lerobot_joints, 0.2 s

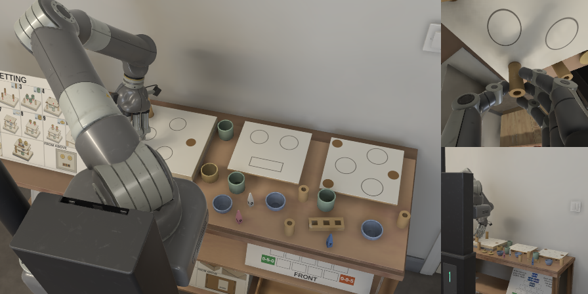R joints -49 70 -36 89 41 77 88, 494 283 126, -37 19 -91, -60 -79 8, 23, tips 0 -20 175, 30 16 176, 0 26 179, -30 16 176. Torso joints 932. Camera -404 -336 1302, 60 21 -77, 25 -97 -7
{"j1.pos": -48.9, "j2.pos": 69.9, "j3.pos": -35.9, "j4.pos": 89.3, "j5.pos": 41.5, "j6.pos": 76.9, "j7.pos": 88.1, "grip.pos": 15, "thumb_x.pos": 0.0, "thumb_y.pos": -20.3, "thumb_z.pos": 174.7, "index_x.pos": 30.3, "index_y.pos": 15.6, "index_z.pos": 176.2, "middle_x.pos": 0.0, "middle_y.pos": 26.1, "middle_z.pos": 178.8, "ring_x.pos": -30.3, "ring_y.pos": 15.6, "ring_z.pos": 176.2, "t1.pos": 932.0}

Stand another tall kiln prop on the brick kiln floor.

{"j1.pos": -48.8, "j2.pos": 69.9, "j3.pos": -35.9, "j4.pos": 89.3, "j5.pos": 41.7, "j6.pos": 76.8, "j7.pos": 88.0, "grip.pos": 6, "thumb_x.pos": 0.0, "thumb_y.pos": -19.9, "thumb_z.pos": 174.7, "index_x.pos": 30.3, "index_y.pos": 15.5, "index_z.pos": 176.3, "middle_x.pos": 0.0, "middle_y.pos": 24.6, "middle_z.pos": 178.4, "ring_x.pos": -30.3, "ring_y.pos": 15.5, "ring_z.pos": 176.3, "t1.pos": 932.1}
